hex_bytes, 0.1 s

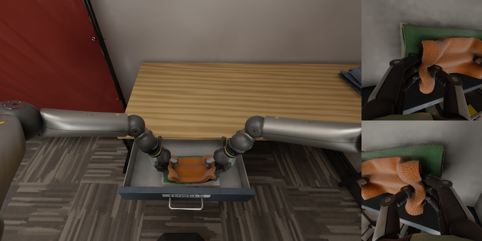R 152 715 332, -32 95 0, 95 32 -1, 8, tips 0 -20 145, 23 -1 146, 0 6 147, -23 1 145. L -53 714 334, 33 94 0, 94 -33 -1, 8, tips 0 19 145, 23 -1 146, 0 -6 148, -23 -2 146. Base. Head 0 49. Camera 1442, 0 75 66, 100 0 0

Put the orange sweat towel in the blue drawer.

8167F6803800800800FFD800800800800800800800800800800800800800800800800800800FFF800800800800800800800800800800800800800800800800800
